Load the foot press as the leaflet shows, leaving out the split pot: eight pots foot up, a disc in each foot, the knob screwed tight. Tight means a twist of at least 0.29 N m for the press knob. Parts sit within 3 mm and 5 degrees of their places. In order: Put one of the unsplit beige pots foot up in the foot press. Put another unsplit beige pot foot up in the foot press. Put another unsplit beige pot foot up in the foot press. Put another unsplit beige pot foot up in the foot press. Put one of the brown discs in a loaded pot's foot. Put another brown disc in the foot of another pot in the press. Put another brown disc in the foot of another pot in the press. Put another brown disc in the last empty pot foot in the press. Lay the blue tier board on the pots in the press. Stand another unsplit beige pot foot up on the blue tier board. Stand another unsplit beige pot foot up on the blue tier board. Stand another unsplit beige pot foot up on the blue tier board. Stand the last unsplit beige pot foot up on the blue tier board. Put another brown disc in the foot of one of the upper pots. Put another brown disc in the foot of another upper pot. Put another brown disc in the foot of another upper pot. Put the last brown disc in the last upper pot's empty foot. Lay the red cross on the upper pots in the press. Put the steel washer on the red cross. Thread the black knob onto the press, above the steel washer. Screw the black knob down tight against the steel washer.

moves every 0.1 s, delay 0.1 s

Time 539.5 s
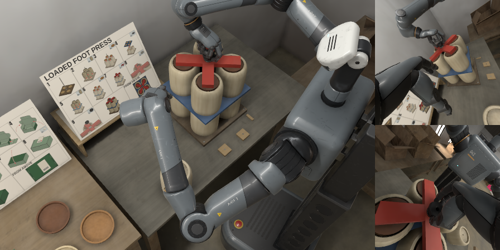C558 R520756491500600501582500442039t516518623i526574624m506573624r487540560e583703511 L479749422505598517472517406096t517513622i529394623m506393624r487460566e508753330

R500500500500553500500t502510499r500501498
R500500500500554500500r500501498e540491518
R500500500500554501500
R500500500500554501500i500495499r500501499e547486512
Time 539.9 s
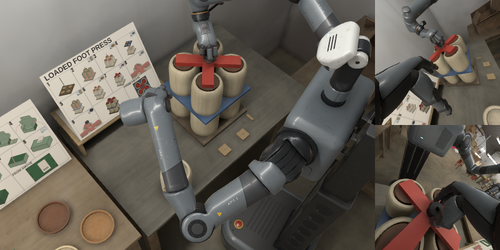C558 R520756491501600501517501402040t516518624i526574625m506574624r487541558e596700518 L479749422505598517472517406096t517513622i529394623m506393624r487460566e508753330

R500500501500554501500t502509499i500496499m500496499
R500500501500553501500t502508499i500497499r500501499e545481502
R500500501500551501500
R500501501500548501500t502510498i500495499m500495499
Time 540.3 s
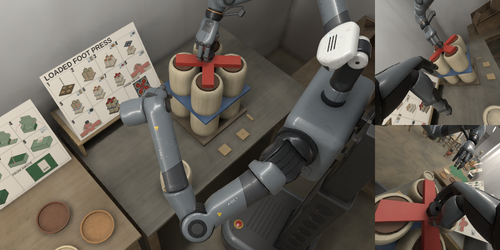C558 R520756491501600501442501419040t517518624i526574625m506574624r486542557e616693522 L479749422505598517472517406096t517513622i529394623m506393624r487460566e508753330

R500501501500544501500t501512498i500494499m500494499e525478490
R501500500500539501500t501513498i499493499e515473486
R500500500501535500500t501514498m500493498
R500500500501534500500
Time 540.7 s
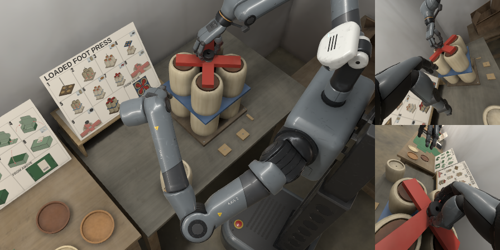C558 R520756492501600500405501468039t517518623i526574624m506574625r486542556e626684518 L479749422505598517472517406096t517513622i529394623m506393624r487460566e508753330

R501500500501535501500e503497497
R501500500500536501500t502513498m500494499e499509505
R501500500500541500500
R501500501500548500500t503511498i500494499
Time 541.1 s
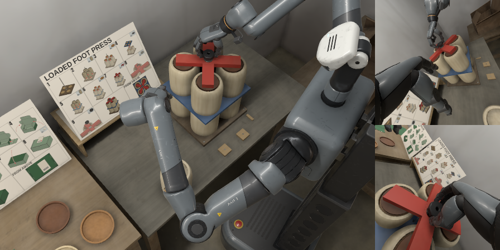C558 R520756492501600500402501520039t516518623i526574625m506574624r486542556e627681516 L479749422505598517472517406096t517513622i529394623m506393624r487460566e508753330

R500501500501553500500
R500500500501554500500m500495498
R500500500501554500500t501511499m500495499
R500500500500554500500e452487474
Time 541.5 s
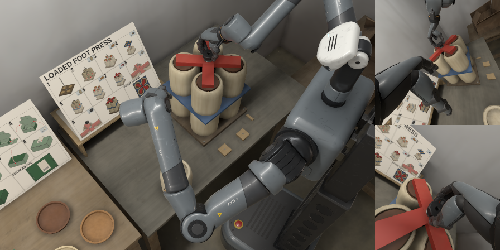C558 R520756492500600500444500583039t517518623i526574624m506573624r486542556e614677512 L479749422505599517472517406096t517513622i529394623m506393624r487460566e508753330

R500500500500554500500t501513498m500495499
R501500500500554499500e457494470
R501501500500547499500t502513498i500496499
R500500500501536499500t502511499m500496499
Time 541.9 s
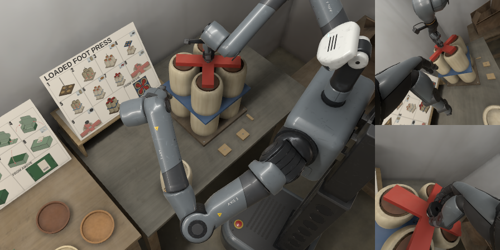C558 R520756492500600500520500598039t516517624i526573624m506573625r486542556e595674501 L479749422505598517472517406096t517513622i529394623m506393624r487460566e508753330

R500500500500522499500t501505500i500498500m500498500
Rt500499500i500499500m500499500
R501500500499502500500i500501500m500501500
Rt501499500i500502500m500502500
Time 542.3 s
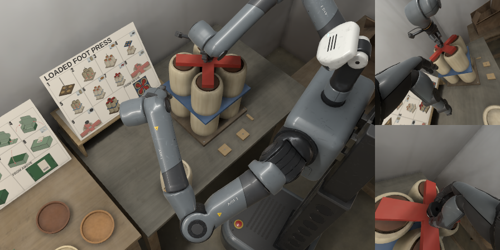C558 R520756492501600501545499589041t516516624i526574624m506574625r486542556e588675497 L479749422505598517472517406096t517513622i529394623m506393624r487460566e508753330

Rt501498500i500503500m500503500
Rt500497500i500504500m500504500
Rt500495500i501506500m500507500r500499504
Rt500497500r500499505
Rr500499505
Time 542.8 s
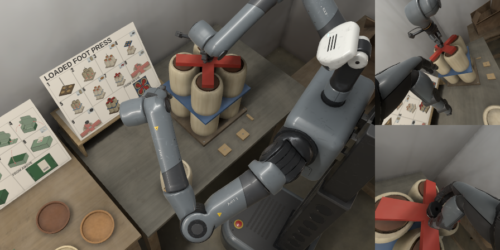C558 R520756492501600500545499589050t516512624i526579624m506579625r487542557e588675497 L479749422505598517472517406096t517513622i529394623m506393624r487460566e508753330

Rt501500500r500499506
R500500500500495500500i500501500r500499505e502497498
R500500500500487500500r500499504
R500500501500473500500r500500502
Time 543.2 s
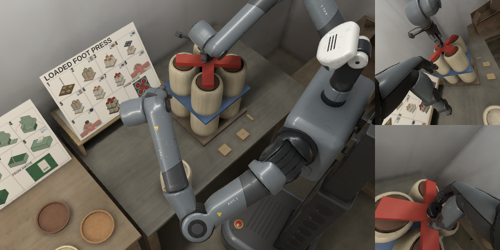C558 R520757492501600500543499590054t517511624i527581624m506582625r487540565e589674497 L479749422505598517472517406096t517513622i529394623m506393624r487460566e508753330

R500500501500458500500
R501500501500450500500e537498522
R501500500499447500500
R500500499499446500500e546508526
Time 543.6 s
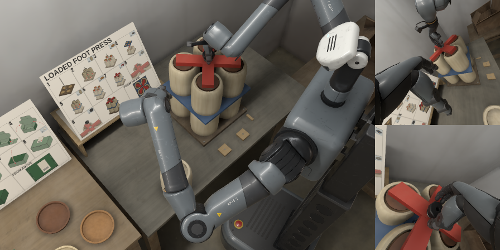C558 R520757492501600501489499599054t517511624i527582624m506582625r487540567e599673503 L479749422505598517472517406096t517513622i529394623m506393624r487460566e508753330

R500500499499446501500
R500500500499446501500e547517522
R500500500499446500500
R500499500499450501500
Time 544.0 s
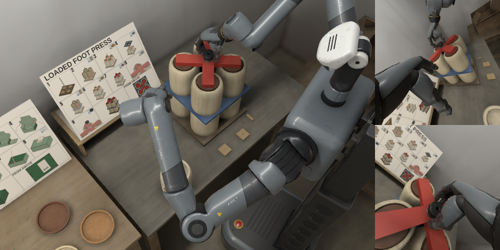C558 R520757492502600501421501561054t517511624i527582624m506582625r487540567e619678514 L479749422505598517472517406096t517513622i529394623m506393624r487460566e508753330

R500499501499456501500e522510506
R499499501499460501500
R499500500500462500500e504512507
R499500501500463500500e498522512
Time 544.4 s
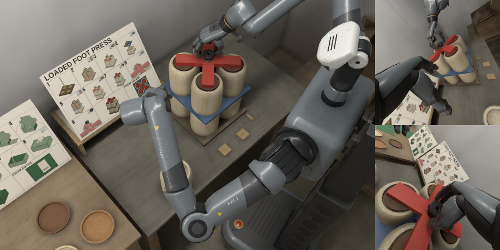C558 R520757492501600501400501497054t517511624i527582624m506582625r487540567e628683517 L479749422505598517472517406096t517513622i529394623m506393624r487460566e508753330

R500500502500462500500e492528514
R500500501499459499500e486533515
R501500499499455499500e477534513
R501500499499451499500
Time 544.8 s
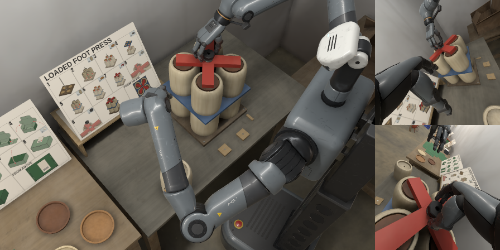C558 R520756492501600501418501443054t517511624i527582624m506582625r487540567e625694523 L479749422505598517472517406096t517513622i529394623m506393624r487460566e508753330

R500500499499448499500
R500500498499446499500
R500500499500446499500e450513491
R500500500500446499500
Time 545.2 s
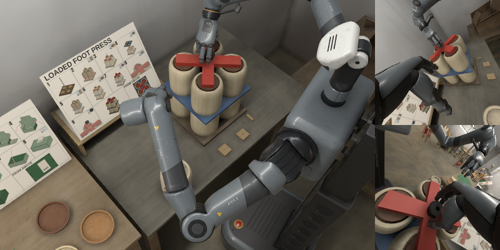C558 R520756491500600501479501402054t517511624i527582624m506582625r487540567e610704524 L479749422505599517472517406096t517513622i529394623m506393624r487460566e508753330

R501500500500446499500e453506482
R501501499500446499500e457501479
R501500499501447499500
R501500500502455499500e472498482
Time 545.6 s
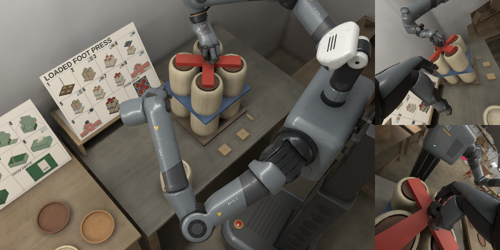C558 R520757491499600499556500417054t517511624i527582624m506582625r487540567e591707517 L479749422505599516472517406096t517513622i529394623m506393624r487460566e508753330

R501500501502467499500e482490485
R501499501501480499500e490487489
R501499501501490499500
Re497494496
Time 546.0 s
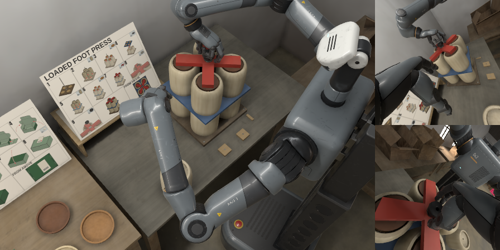C558 R520757491500600500589500455054t517511624i527582624m506582625r487540567e583704511 L479749422505598517472517406096t517513622i529394623m506393624r487460566e508753330

R500500500501499500500
Re500494498
hold
R501500500500500500500
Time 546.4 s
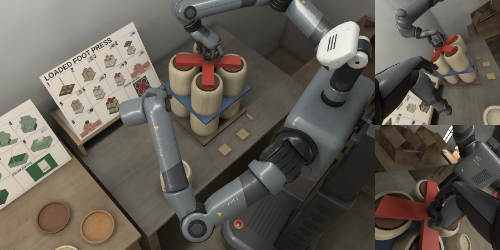C558 R520757491500600501591500458054t517511624i527582624m506582625r487540567e582702510 L479749422505598517472517406096t517513622i529394623m506393624r487460566e508753330

hold
hold
hold
hold
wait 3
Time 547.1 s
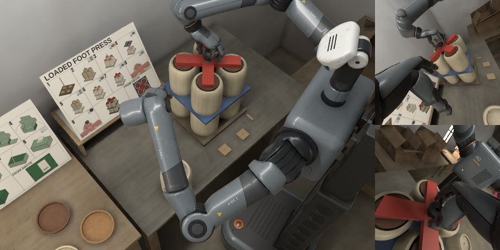C558 R520757491500600501591500458054t517511624i527582624m506582625r487540567e582702510 L479749422505598517472517406096t517513622i529394623m506393624r487460566e508753330

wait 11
Rt500505500i500495500m500495500
hold
Rt500505500i500495500m500494500
Rt500504500i500495500m500495500
Rt500499500
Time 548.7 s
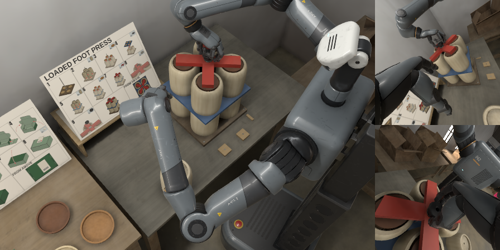C558 R520757491500600501591500458045t517515624i526577624m506576625r487540567e582702510 L479749422505598517472517406096t517513622i529394623m506393624r487460566e508753330

R500500500t500504499i500499500m500498499
Rt501512498i500497499m500496498r500500497
Rt501520496i499493498m500492497
R500499500500503500500i499492499r500500497
R500499500500511500500t501520496i499489498m500489497r500500497
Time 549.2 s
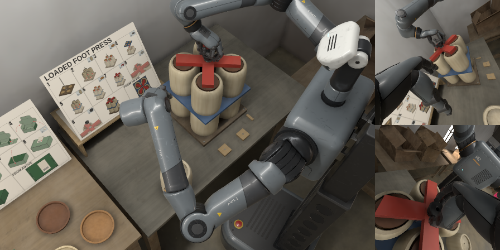C558 R520757491500600500591500458039t517518623i526574624m506574624r487540564e582702510 L479749422505598517472517406096t517513622i529394623m506393624r487460566e508753330

R500498500500524500500r500500497
R500498499500539500500i499490498r500500497e518495511
R500499499500549501500t503518497i499491499m500490498r500500497
R499499500500553501500t503517497m500491498e536491518
